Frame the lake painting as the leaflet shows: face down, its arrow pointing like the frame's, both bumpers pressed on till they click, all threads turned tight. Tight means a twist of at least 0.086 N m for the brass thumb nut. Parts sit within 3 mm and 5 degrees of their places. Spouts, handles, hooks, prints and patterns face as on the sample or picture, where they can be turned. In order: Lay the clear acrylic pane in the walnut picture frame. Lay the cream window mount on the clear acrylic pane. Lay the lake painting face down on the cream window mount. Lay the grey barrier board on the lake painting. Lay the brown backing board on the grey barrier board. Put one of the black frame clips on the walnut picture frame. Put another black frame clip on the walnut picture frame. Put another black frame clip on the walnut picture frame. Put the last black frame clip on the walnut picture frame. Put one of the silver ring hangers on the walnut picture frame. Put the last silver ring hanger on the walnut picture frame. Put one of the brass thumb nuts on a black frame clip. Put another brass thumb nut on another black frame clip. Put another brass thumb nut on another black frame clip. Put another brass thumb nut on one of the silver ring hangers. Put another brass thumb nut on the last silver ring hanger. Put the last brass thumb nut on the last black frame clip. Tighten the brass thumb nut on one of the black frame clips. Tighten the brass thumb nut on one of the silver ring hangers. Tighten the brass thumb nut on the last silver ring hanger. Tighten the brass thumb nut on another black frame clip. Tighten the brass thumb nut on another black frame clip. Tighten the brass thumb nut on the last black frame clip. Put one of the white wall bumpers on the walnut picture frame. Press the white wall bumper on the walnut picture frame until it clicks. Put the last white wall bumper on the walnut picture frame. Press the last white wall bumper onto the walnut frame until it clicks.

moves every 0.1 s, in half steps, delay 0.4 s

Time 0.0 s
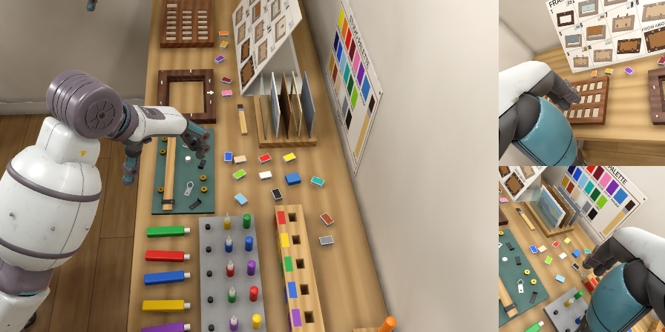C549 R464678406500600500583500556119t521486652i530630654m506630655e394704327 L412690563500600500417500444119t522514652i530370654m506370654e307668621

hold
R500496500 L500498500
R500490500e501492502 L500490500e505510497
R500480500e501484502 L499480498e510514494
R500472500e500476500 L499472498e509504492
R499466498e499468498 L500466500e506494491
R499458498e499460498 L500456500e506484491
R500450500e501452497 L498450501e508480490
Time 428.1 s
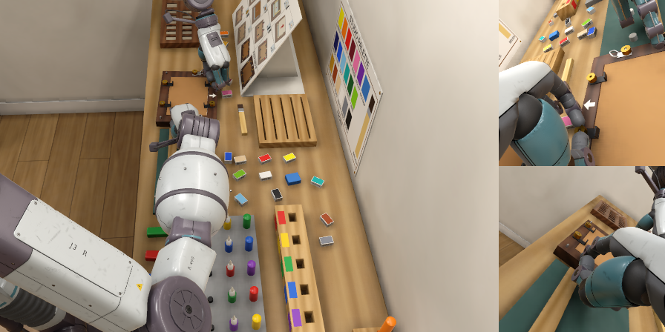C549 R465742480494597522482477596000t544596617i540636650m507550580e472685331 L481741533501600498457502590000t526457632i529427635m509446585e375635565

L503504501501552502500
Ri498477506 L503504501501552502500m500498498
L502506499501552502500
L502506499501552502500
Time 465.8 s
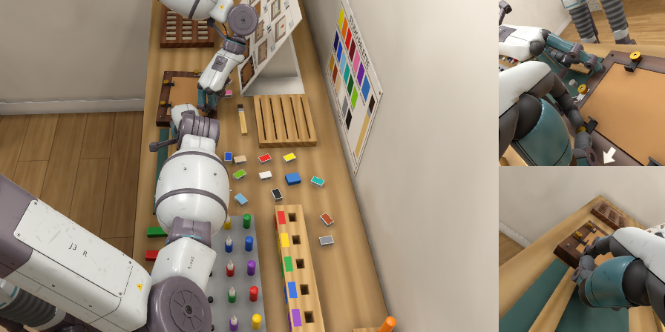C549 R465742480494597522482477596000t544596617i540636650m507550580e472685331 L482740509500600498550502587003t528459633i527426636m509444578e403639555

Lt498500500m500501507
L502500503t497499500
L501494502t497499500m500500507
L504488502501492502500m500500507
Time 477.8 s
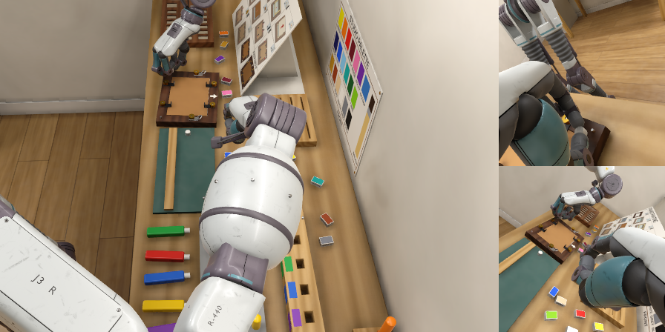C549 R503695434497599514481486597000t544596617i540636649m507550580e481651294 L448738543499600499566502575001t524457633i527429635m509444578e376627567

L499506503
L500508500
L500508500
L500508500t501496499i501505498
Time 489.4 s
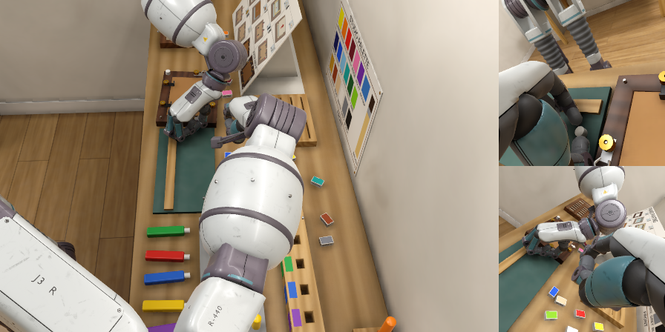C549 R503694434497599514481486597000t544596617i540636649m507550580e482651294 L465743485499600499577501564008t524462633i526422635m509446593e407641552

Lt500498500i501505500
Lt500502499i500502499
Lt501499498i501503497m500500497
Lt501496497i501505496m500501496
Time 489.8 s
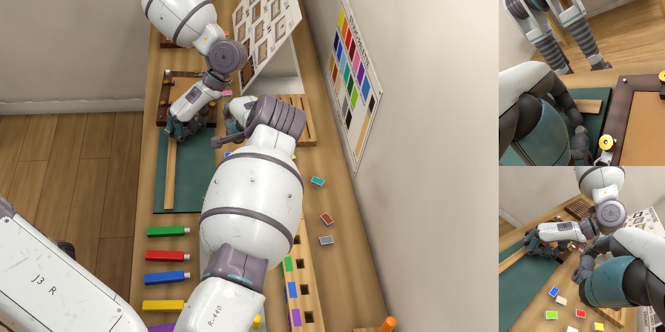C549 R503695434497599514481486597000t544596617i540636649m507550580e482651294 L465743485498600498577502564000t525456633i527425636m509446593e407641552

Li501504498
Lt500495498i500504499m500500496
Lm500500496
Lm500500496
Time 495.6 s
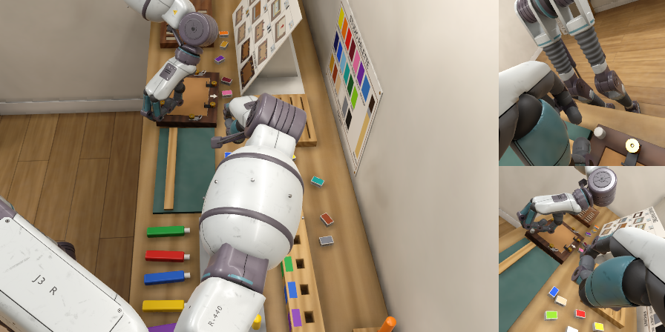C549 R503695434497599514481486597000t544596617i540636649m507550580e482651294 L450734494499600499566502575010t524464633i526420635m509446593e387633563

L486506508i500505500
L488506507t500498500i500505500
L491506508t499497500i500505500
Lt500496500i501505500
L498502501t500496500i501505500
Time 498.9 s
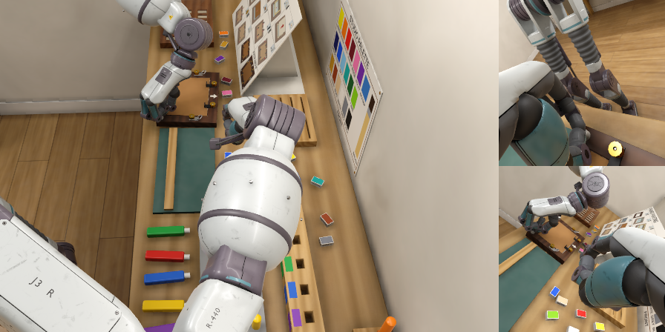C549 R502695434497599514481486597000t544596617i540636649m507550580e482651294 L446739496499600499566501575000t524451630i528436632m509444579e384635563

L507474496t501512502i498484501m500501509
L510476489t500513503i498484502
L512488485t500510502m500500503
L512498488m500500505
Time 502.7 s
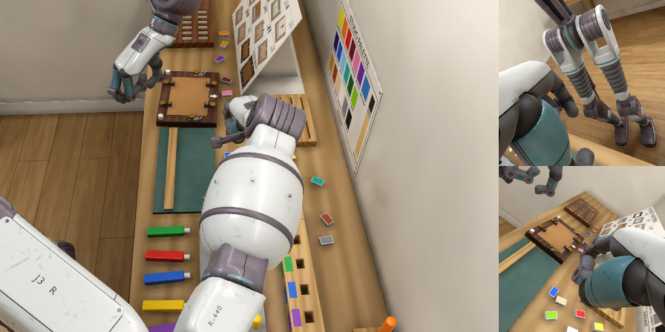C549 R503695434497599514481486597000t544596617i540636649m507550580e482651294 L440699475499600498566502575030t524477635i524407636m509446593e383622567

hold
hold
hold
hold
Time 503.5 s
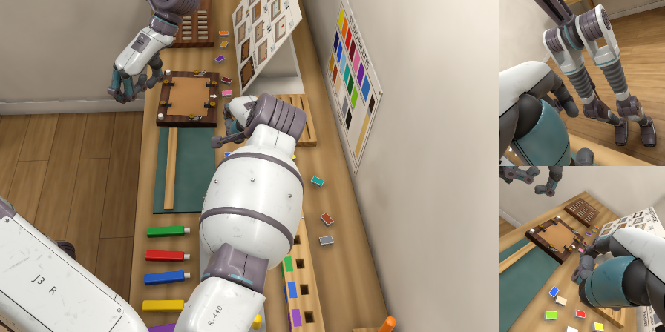C549 R503695434497599514481486597000t544596617i540636649m507550580e482651294 L440699475499600498566502575030t524477635i524407636m509446593e383622567

done
